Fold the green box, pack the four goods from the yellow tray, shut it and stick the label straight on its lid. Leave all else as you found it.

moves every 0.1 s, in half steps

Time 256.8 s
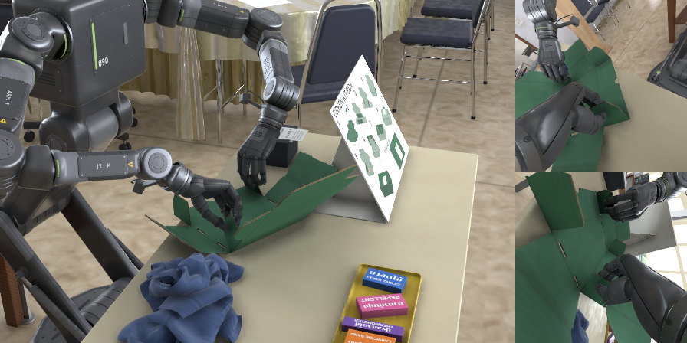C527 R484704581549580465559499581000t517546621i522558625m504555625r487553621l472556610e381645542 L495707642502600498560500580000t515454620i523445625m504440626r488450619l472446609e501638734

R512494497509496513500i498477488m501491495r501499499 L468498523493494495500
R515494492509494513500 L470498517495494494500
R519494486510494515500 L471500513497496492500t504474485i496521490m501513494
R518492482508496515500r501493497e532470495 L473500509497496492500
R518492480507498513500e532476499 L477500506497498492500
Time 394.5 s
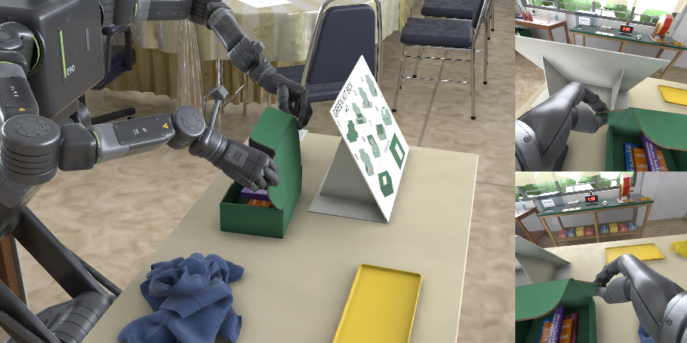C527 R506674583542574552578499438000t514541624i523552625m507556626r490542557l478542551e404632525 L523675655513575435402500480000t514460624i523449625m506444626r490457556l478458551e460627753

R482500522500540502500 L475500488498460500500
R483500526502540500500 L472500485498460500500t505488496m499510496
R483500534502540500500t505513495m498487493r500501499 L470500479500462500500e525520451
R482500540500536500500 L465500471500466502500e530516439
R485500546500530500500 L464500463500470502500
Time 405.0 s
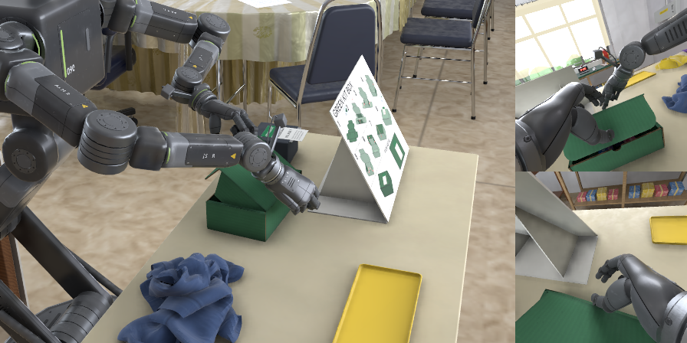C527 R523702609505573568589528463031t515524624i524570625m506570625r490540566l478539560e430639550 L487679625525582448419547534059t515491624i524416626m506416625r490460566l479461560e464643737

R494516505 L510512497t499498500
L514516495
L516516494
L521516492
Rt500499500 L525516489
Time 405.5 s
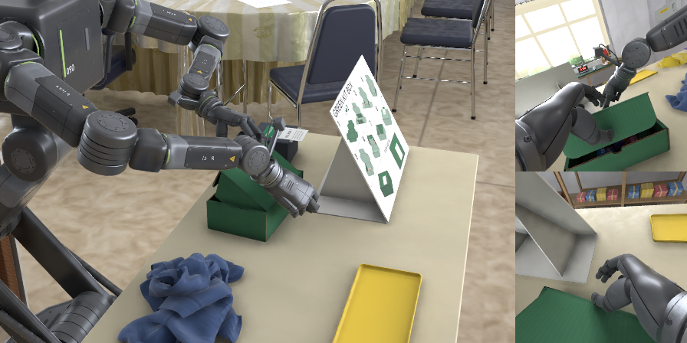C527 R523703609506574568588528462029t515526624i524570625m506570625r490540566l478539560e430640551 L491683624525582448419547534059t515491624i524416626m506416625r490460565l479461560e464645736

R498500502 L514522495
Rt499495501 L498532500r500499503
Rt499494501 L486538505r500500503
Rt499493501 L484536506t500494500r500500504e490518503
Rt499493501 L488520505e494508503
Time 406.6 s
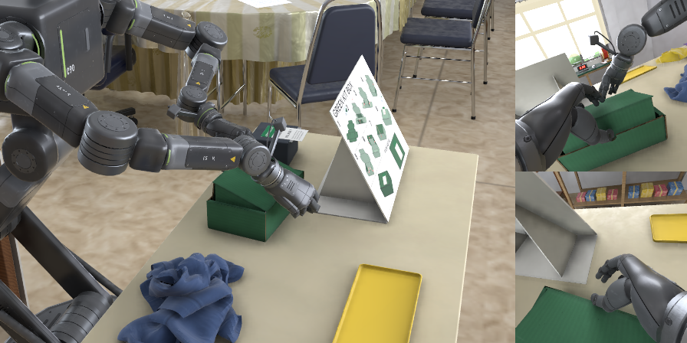C527 R523703609506573568588528462031t515524625i524570625m506570625r490540566l478539560e431640551 L490691624525582449419547534059t515490624i524416626m506416625r490460567l479461560e462649735

L492508499514496501500r501500500
L490512499518494502500t500503500i500496500m500496500
L488514499519496504500t500504500
Rt499497500 L488518501517496504500t500505500i500497500m500497500r500500499
Rt499498500 L488522501515496505500t500504500
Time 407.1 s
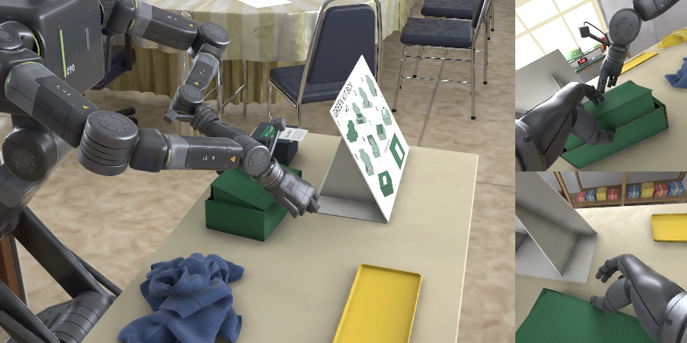C527 R523703609505573568588528463034t514520625i524570625m506570625r490540566l478539560e431640551 L488695625525589462416540538068t515494624i524411626m506410625r491460567l479461560e465648731

Rt499499500 L488526501513496505500t500503500i500498500m500499501
Rt500500499 L490530501513496505500
L494524501e505502485
hold
Rt499500500 L498504500502500502500m500504500
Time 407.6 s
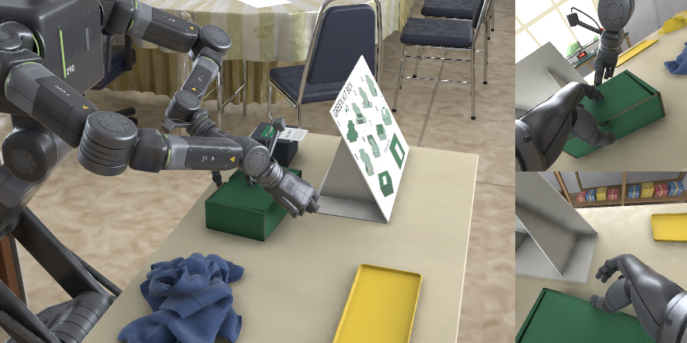C527 R523703609505573568588528463033t515522624i524570625m506570625r490540566l478539560e431640551 L486700625524592469415535538073t515497624i524410626m507407625r490460566l479461560e466649727

hold
Lm499505500
Rt500501500
Lm499506500
R502480498 L494486503
R510446497t500501500 L490452505
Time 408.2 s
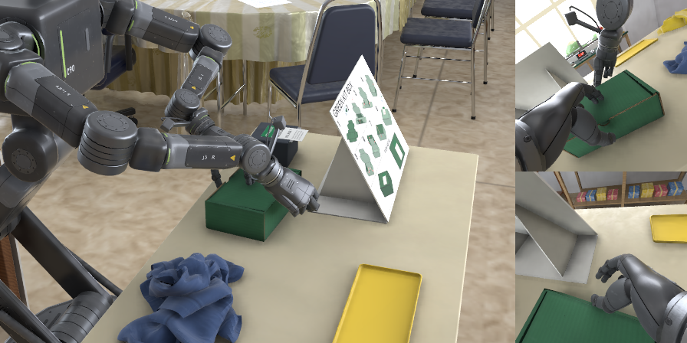C527 R524701609506573568588528462032t515523624i524570625m506570625r490540566l478539560e431640550 L486698626524593471414534539071t515497624i524410626m506411625r490460566l479461560e466648727

R507426493493492495500 L486434518498510498500
R497432488482476486500 L480442542495528490500m500498500
R482446482474464481500 L477458567493542487500t500496500i500504500m501502500e469448614
R472450481472458479500e485464467 L478462583492546485500e449440630
R463454474472458479500t500499500i500501500m500501500e474464460 L479464593493544487500t500495500i500504500m500505500e431440632
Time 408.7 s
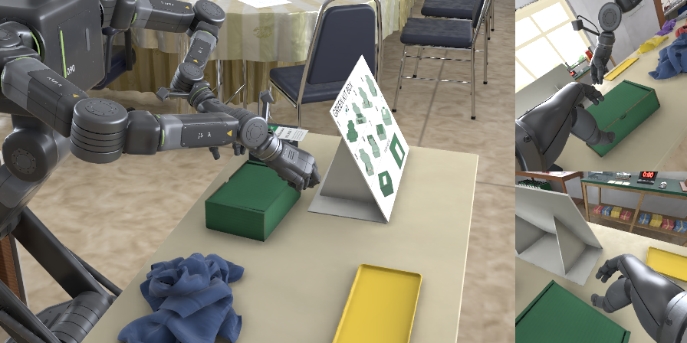C527 R520685604501585553598509484031t515523624i524570625m506570625r490540566l478539560e429631544 L481685640522589459433544560065t515494624i524413626m507414625r490460566l479461560e461637748

R452458467472460477500e465468453 L482466596493542487500t500495500i500504500m500505500e414444623
R440462460472460479500i500502500m500502500 L484468600493538489500t500495500i500504500m500505500e405446610
R431462457472458479500t500499500i500501500 L486470600493534491500t500496500i500504500m500505500
R421466452472458479500t500499500i500501500 L488472600495532490500t500496500i500504500m500505500
R412472449474460479500m500501500 L490474602495530490500t500496500i500505500m500505500
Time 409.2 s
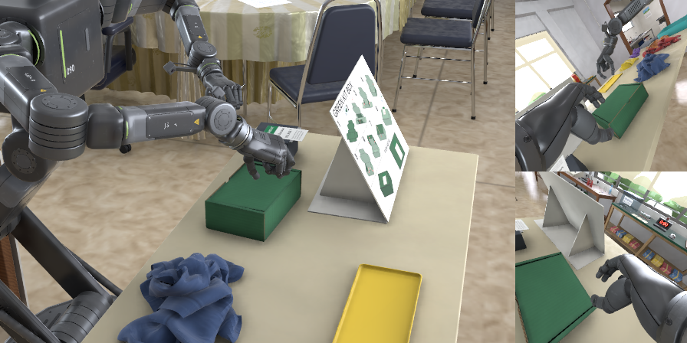C527 R503677592504595529597489521035t515522624i524572625m506572625r490540566l478539560e415623530 L478677666517584448460554574051t516487624i524419626m506422625r490460566l479461560e436624775

R406476445476462480500t500498500i500501500m500501500 L492476603495528492500t499491500i500505500m500505500
R404478443476464482500 L493478605495528492500t499496500i500505500m500505500
R402482444476466484500i500502500m500501500 L494476601495526492500t500496500i500506500m500505500
R402486444478468484500 L496478601497524492500t500496500i500506500m500504500
R423490456485476487500 L496478603497524492500i500506500m500505500
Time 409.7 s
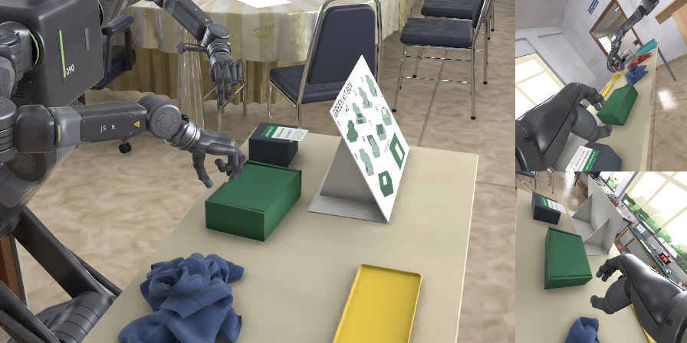C527 R481672579513598512585483550038t515520624i524574625m506573625r490540566l478539560e390619518 L476671690511581442480559578037t515480624i524427626m506429625r490460566l479461560e417616784

R462494478493488495500 L496480603497524494500t500496500i500506500
L500484580498518496500t500496500
L502494542t500498500i500502500
R504502500500500502500 Lt500494499i499503499m500503499r500500499l500499499
Lt500498500i500501500m500501500r499500500l500499500
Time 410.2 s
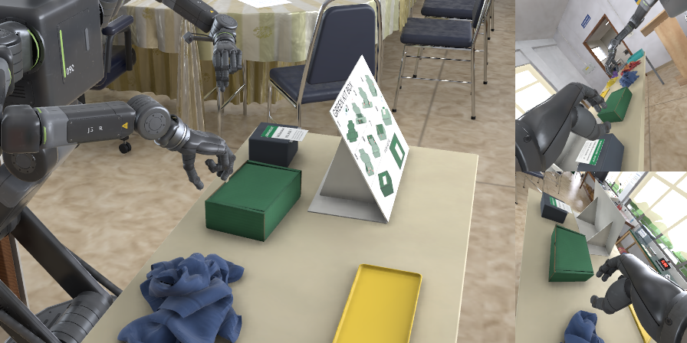C527 R476672576515598510581482555038t515520624i524574625m506573625r490540566l478539560e384619516 L475668706507580440491561579024t515474624i524434625m506434625r490460566l479461559e412613785

Li500499500
hold
Lm500499500
R500500498 L504500500
hold
R502500496
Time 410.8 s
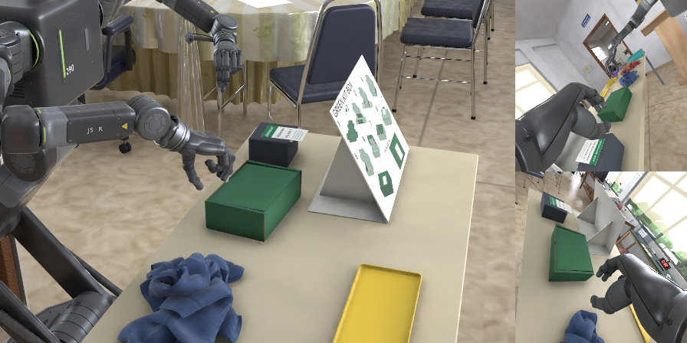C527 R476672576515598510581482555038t515520624i524574625m506573625r490540566l478539560e384619516 L476669706506580440491560579026t515474625i524433625m506433625r490460566l478460560e412613785

hold
hold
hold
B499504495
B497512485
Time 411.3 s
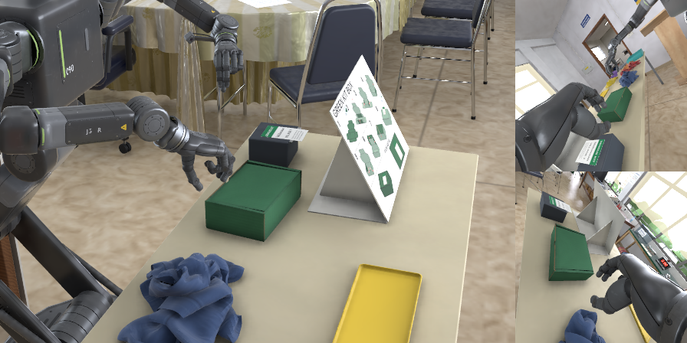C527 R475672575515598510582482554038t515520624i524574625m506573625r490540566l478539560e384619517 L476668705506580440492560580026t515474625i524433625m506433625r490460566l478460560e413613786

B495521474
R499496508 B494529464
B493537454
B492543445
B491549438
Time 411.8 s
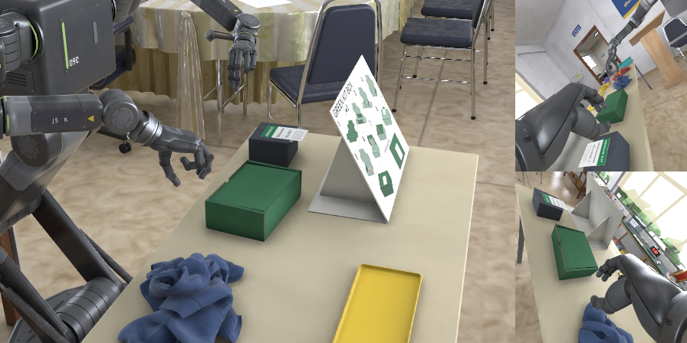C527 R463672579516598507590482540038t515520624i524574625m506573625r490540566l478539560e365619535 L485668708496580440506560580026t515474625i524433625m506433625r490460566l478460560e433613796

B490554432
B490558428
B490561423
B490563421
B489563421
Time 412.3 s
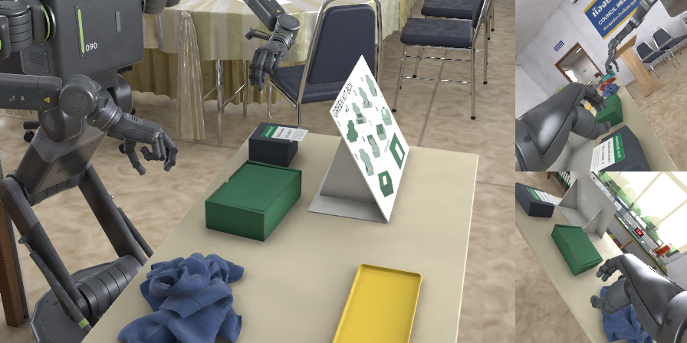C527 R445672590518598503597482516038t515520624i524574625m506573625r490540566l478539560e337619575 L499668708481580443526560576026t515474625i524433625m506433625r490460566l478460560e476613807

B489562422
B490560425
B491556429
B491553434
B491547441
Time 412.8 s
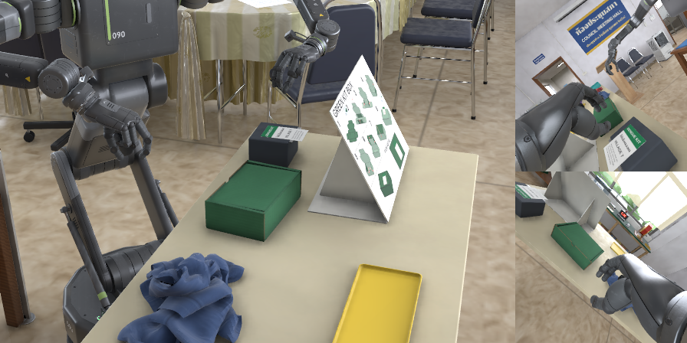C527 R429672607517598497597482486038t515520624i524574625m506573625r490540566l478539560e322619620 L516669703464580451547560565026t515474625i524433625m506433625r490460566l478460560e519613805

B492541449
B493533458
B495525468
B496517478
B498508489
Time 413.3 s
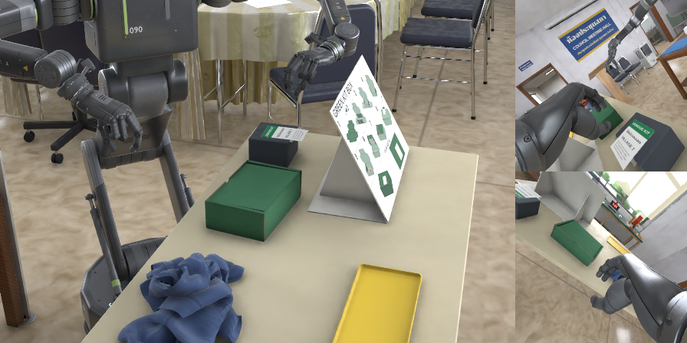C527 R424672615517598495595482474038t515520624i524574625m506573625r490540566l478539560e319619646 L523669700458580456555560558026t515474625i524433625m506433625r490460566l478460560e541613800

hold
L496498496
hold
hold
hold
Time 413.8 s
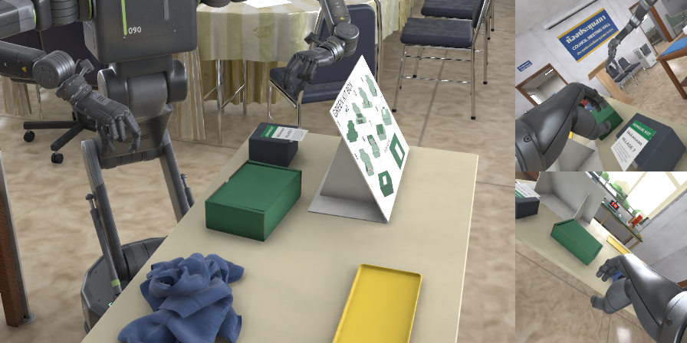C527 R423672615517598495595482474038t515520624i524574625m506573625r490540566l478539560e319619647 L522668699459580456555560558026t515474625i524433625m506433625r490460566l478460560e542613800

hold
hold
hold
L525528512491502509500
L551560523482504518500
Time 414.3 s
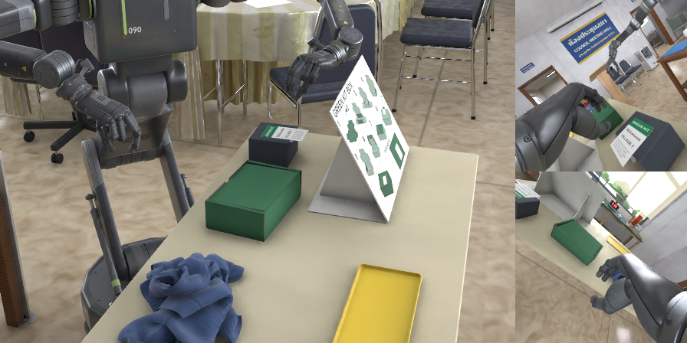C527 R423672615517598495595482474038t515520624i524574625m506573625r490540566l478539560e319619647 L524670700457578455554563556026t515474625i524432625m506433625r490460566l478460560e542614799

L565576528476504525500
L565576528474504525500
L563574528476504523500
L559570524478504520500
L536544514487504513500
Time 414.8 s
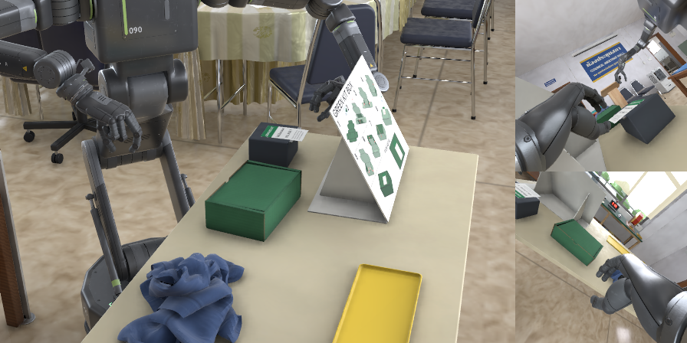C527 R424672615517598495595482474038t515520624i524574625m506573625r490540566l478539560e319619647 L542690708440554441539584538026t515474625i524432625m506433625r490460566l478460560e547629782

hold
L498500500500500500500
hold
hold
L493522489496506502500
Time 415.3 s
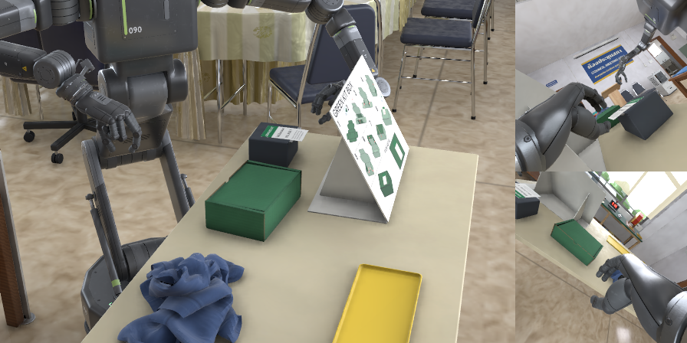C527 R424672615517598495595482474038t515520624i524574625m506573625r490540566l478539560e319619647 L542691708439553441538585537026t515474625i524432625m506433625r490460566l478460560e547632780

L484542478493512507500t500498500i500501500
L472538465493514507500t500499500m500501500
L470518461496510504500t500497500i500503500m500502500
L469504467498506502500t500496499i500502500
L469500475t501492498i499504499m500503499r500500498l501500498
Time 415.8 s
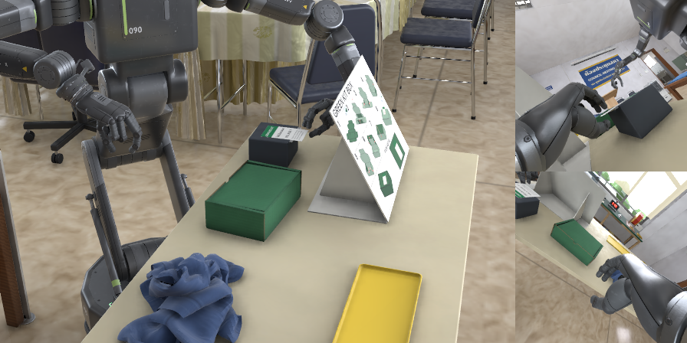C527 R424672615517598495595482474038t515520624i524574625m506573625r490540566l478539560e319619647 L535698700431547445537588529020t515470624i524435625m506434625r490460566l478460560e546641769

L472498479t500498500i500503500m500504500r501500500l501501500
L474498481t500498500i500502500m500501500
L485498487t499502501m500500501r500500501l500500501
Lt500499500i500501500m500501500
L498498500t500493498i499504499m500504499r500500498l500499498
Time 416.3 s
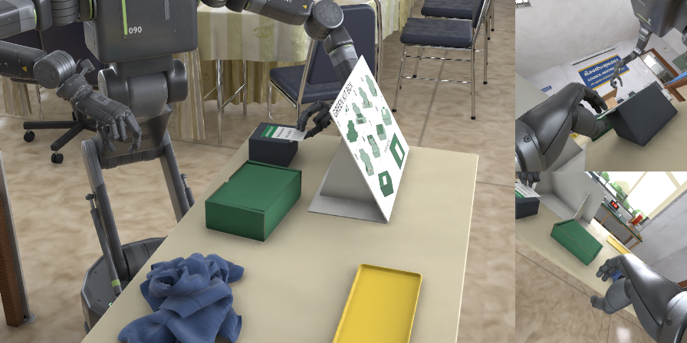C527 R424672615517598495595482474038t515520624i524574625m506573625r490540566l478539560e319619647 L531698696431547445537588529015t515468624i524438625m506437625r490460566l479461560e546641769

Lt500499500i500501500m500501500r499500500l501500500
Lt500496499i500502499m500502499r500500499l500500499
Lt500500502i501503501m500503501r500500501l500500501
Lt500499501m500504501l500500501
Lt500498501i500503501m500504501
Lt500495500i500506500m500506500
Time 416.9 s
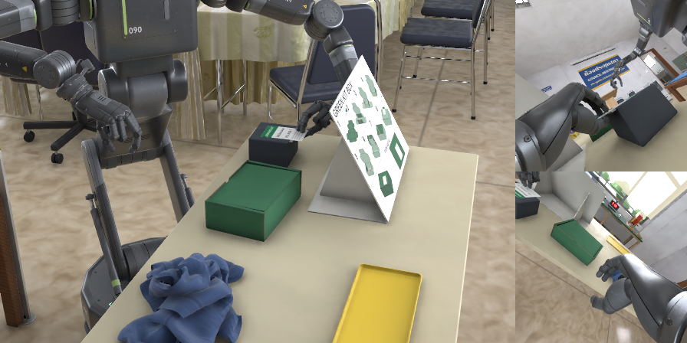C527 R424672615517598495595482474038t515520624i524574625m506573625r490540566l478539560e319619647 L530698696431547445537588529006t515464624i524443626m506443626r490460566l479461560e546641769

Li500507500m500506500
Lt500495500i500502500m500505500
Lt500496498i499504498m500502498
Lt501491496i498507496m499504496r500500498l500500498
Lt501486494i498509496m499506496r500500497l501500497
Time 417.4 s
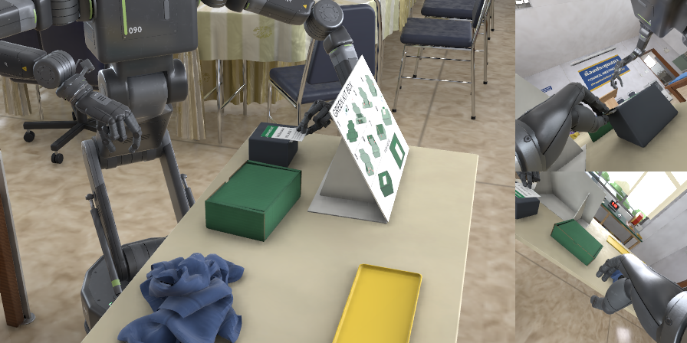C527 R424672615517598495595482474038t515520624i524574625m506573625r490540566l478539560e319619647 L531698696431547445537588529000t515461625i524446627m507447625r490460566l479461560e546641769

Lm499504498r500500497
Lr500500497l501499497
L500500500i497510496r500500497
L500498500r500500497l500500498
Lr500500497l500500498
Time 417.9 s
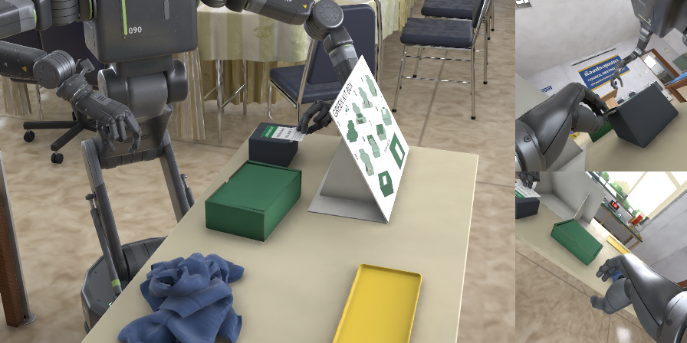C527 R424672615517598495595482474038t515520624i524574625m506573625r490540566l478539560e319619647 L530698696431547445537588529000t515459624i524446626m506448624r490460561l479460555e546641769

hold
Lr500499497l500499498
hold
hold
L500488500r500499499l500499499
L502474500
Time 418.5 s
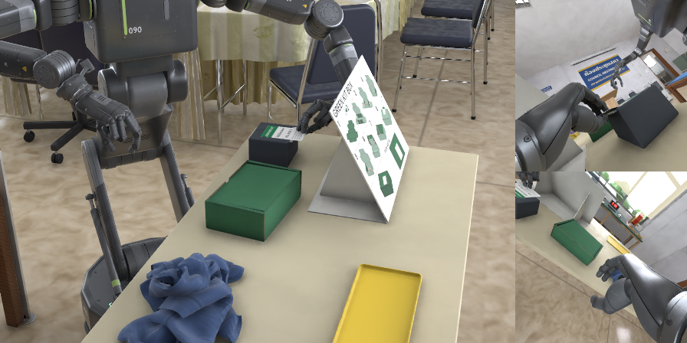C527 R424672615517598495595482474038t515520624i524574625m506573625r490540566l478539560e319619647 L530697696431547445537588529000t515459624i524446626m505448624r490459557l478459552e547641769

L504460500
L506450499r499499499l500500499
L500448502e506464521
L496446504e505462526
L490444505500496502500
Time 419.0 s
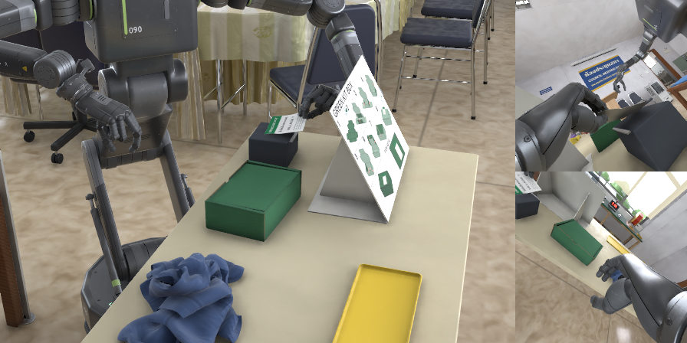C527 R424672615517598495595482474038t515520624i524574625m506573625r490540566l478539560e319619647 L531685697431547445537588529000t515458623i524448625m506447625r490458556l478458551e548632775

L487446507500490502500
L485448510498488500500
L483448510498488500500
L479450510500490500500
L479454510500490500500
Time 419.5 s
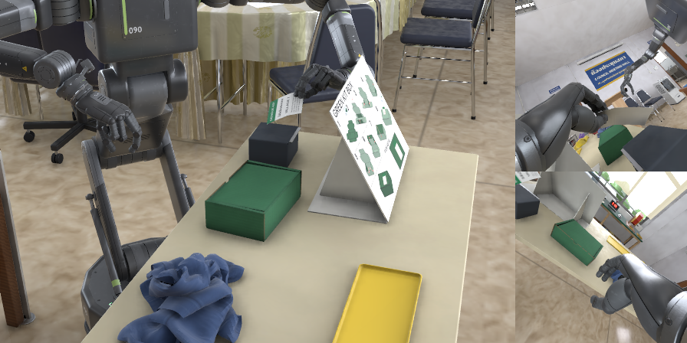C527 R424672615517598495595482474038t515520624i524574625m506573625r490540566l478539560e319619647 L527672699437547439534588533000t515458623i524448625m506447625r490458556l478458551e546623788

L485470508
hold
hold
hold
hold
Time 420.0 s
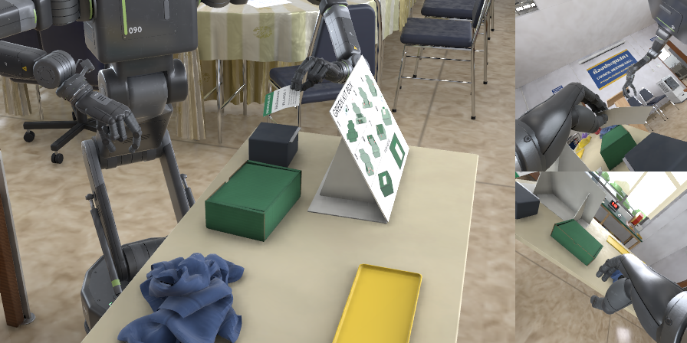C527 R424672615517598495595482474038t515520624i524574625m506573625r490540566l478539560e319619647 L525668699438547437533588533000t515458623i524448625m506447625r490458556l478458551e545620791

hold
B501496504
Lt500489496i498507497r500499500 B502490512
B503483522
B504476530
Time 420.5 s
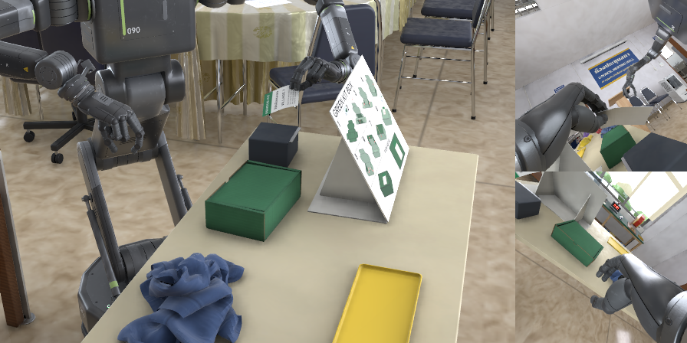C527 R425672613517598496596483477038t515520624i524574625m506573625r490540566l478539560e319619641 L524668701440547435532588534000t515458623i523448625m505447625r490457556l478458551e541620793

B506468538
B508462545
B509456553
B510452560
B512448566
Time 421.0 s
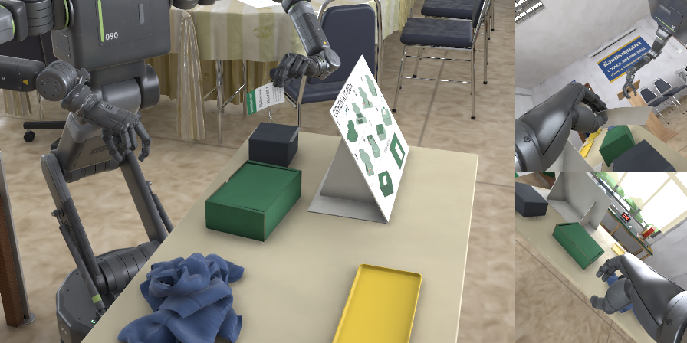C527 R430672603518598498598482492038t515520624i524574625m506573625r490540566l478539560e322619611 L514668706452547426526588539000t515458623i523448625m505447625r490457556l478458551e512620800

B513443570
B514440574
B515438577
B516436579
B516434582
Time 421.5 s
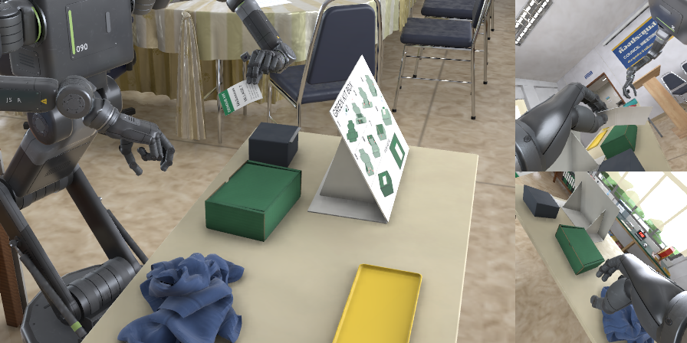C527 R445672588517598504596482523038t515520624i524574625m506573625r490540566l478539560e339619565 L493668711477547415513588545000t515458623i523448625m505447625r490457556l478458551e467620801

B515434582
B515434581
B516435580
B515439576
B514441573
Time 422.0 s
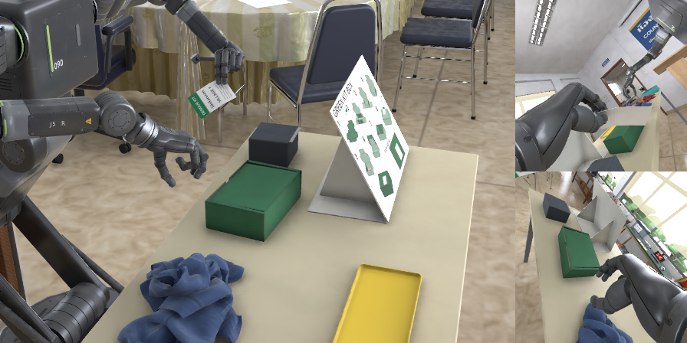C527 R462672578516598509586482548038t515520624i524574625m506573625r490540566l478539560e369619524 L474668710501547412500588547000t515458623i523448625m505447625r490457556l478458551e421620787

B513444569
B512449564
B510453558
B508458552
B507465544
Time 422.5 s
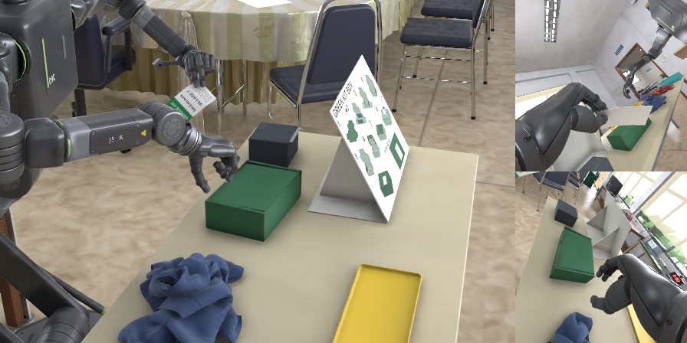C527 R480672574513598513570482569038t515520624i524574625m506573625r490540566l478539560e400619500 L458668704524547415488588546000t515458623i523448625m505447625r490457556l478458551e389620768

B506470536
B505477528
B503484519
B501492511
hold
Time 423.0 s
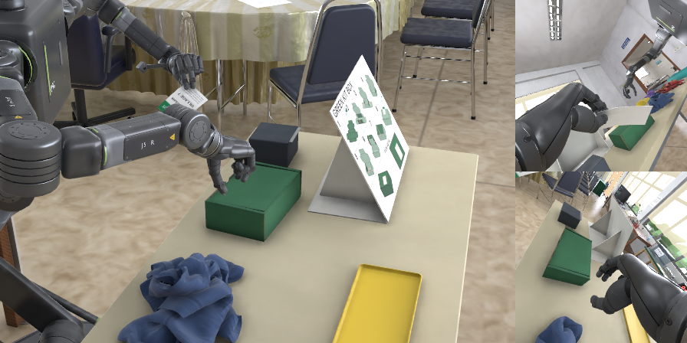C527 R487672573511598514563482575038t515520624i524574625m506573625r490540566l478539560e415619492 L453668701532547418483588544000t515458623i523448625m505447625r490457556l478458551e378620758

hold
hold
hold
hold
L536488478511484509500
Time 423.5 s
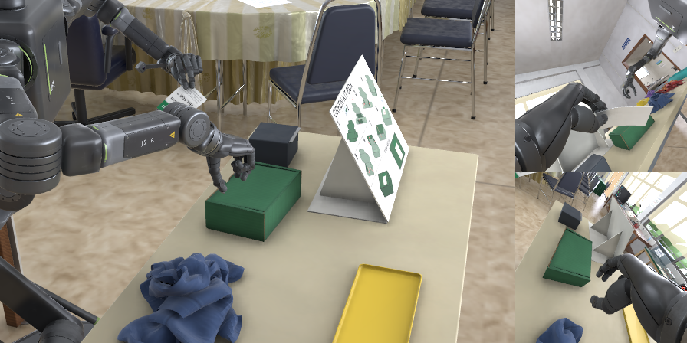C527 R487672574511598513563482575038t515520624i524574625m506573625r490540566l478539560e415619492 L452668702532547418483588544000t515458623i523448625m505447625r490457556l478458551e377620758

L573478462522468516500
L588474451526460519500
L585476447526460519500
L580478436528460519500
R502500500 L573480430526460517500
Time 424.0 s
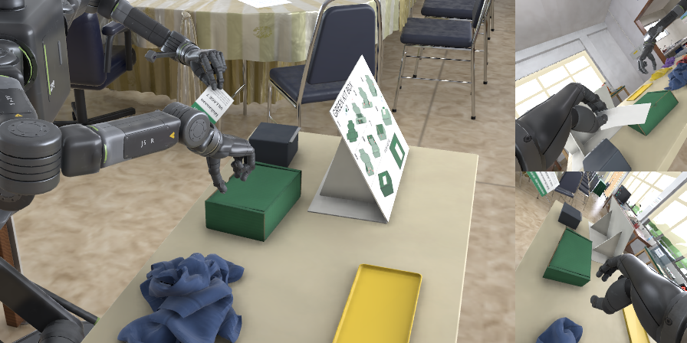C527 R487672574511598513563482575038t515520624i524574625m506573625r490540566l478539560e415619492 L473664690544569442455573552000t515458623i523448625m505447625r490457556l478458551e378619758

R506506503500498500500 L554484438521466512500
R511512507500494500500 L533490452515474505500
R511516509498494500500 L522492458512480501500
R513516511498494502500 L518498458512482503500t499489496
R515518513498494502500 L519498450512480495500e530572483
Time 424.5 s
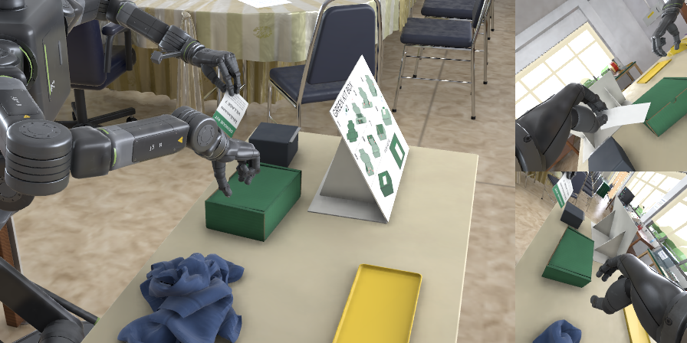C527 R489675575511599513561483578038t515520624i524574625m506573625r490540566l478539560e418620494 L482663678550578463439563549000t514458623i523448625m505447625r490457556l478458551e386625756

R519522512498492500500 L516500440513476485500e533602471
R522528514498490500500 L513502432514472478500
R524530518498488502500 L510502421515468472500
R526532519498488502500 L507506411517464468500
R517522512 L504508405517462466500
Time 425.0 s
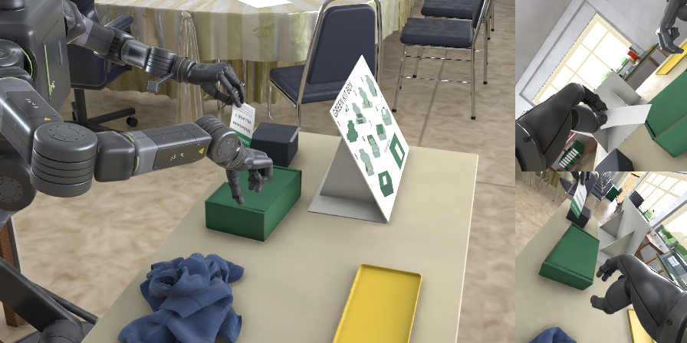C527 R496683580507599512553486584038t515520624i524574625m506573625r490540566l478539560e426624500 L487664659571569490439568541000t514458623i523448625m505447625r490457556l478458551e398658742

L502508401519462468500e546634355
L500510401519464468500e537608348
L500510401519464468500e526586343
L502516401519462468500e520566343
L504516403519464468500e519542351
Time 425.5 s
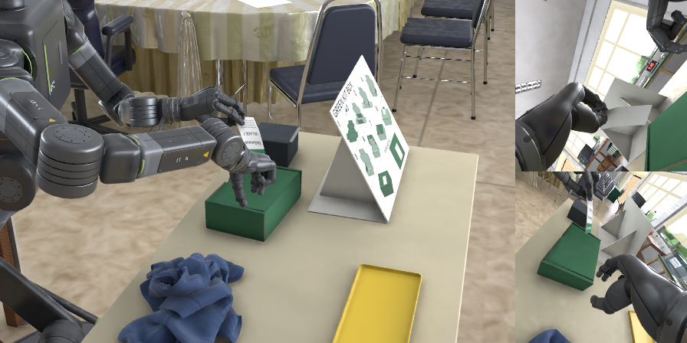C527 R496684580507599512552486584038t515520624i524574625m506573625r490540566l478539560e427624501 L488666635585545527448578533000t514458623i523448625m505447625r490457556l478458551e406685702

L504524405519464468500e518526357
L505530411519466468500e519510365
L504542417515472474500e518496382
L503554427510480481500e526482403
L502538458505488489500e524482441
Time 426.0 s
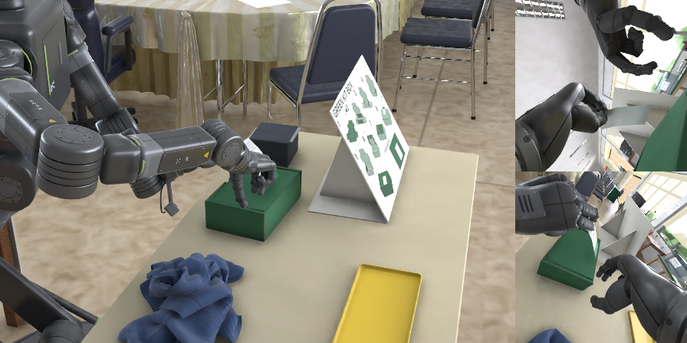C527 R497684580507599512552486584038t515520624i524574625m506573625r490540566l478539560e427624501 L489674615582520553458585532000t514458623i523448625m505447625r490457556l478458551e411686669

L501514488
R498498504
hold
hold
hold
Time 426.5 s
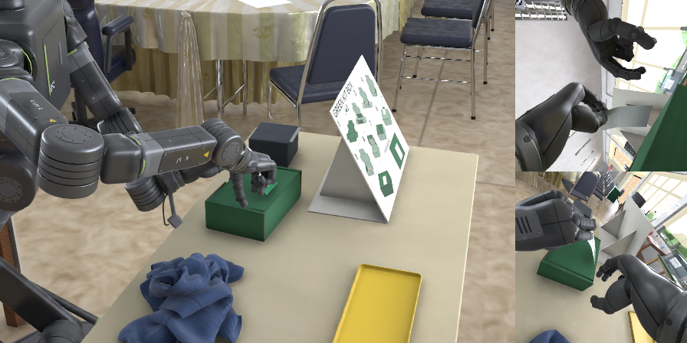C527 R497684581507599512552486584038t515520624i524574625m506573625r490540566l478539560e428624501 L490677611581517556460586532000t514458623i523448625m505447625r490457556l478458551e412685666

L498500502
R498498502 L496498504
hold
hold
hold
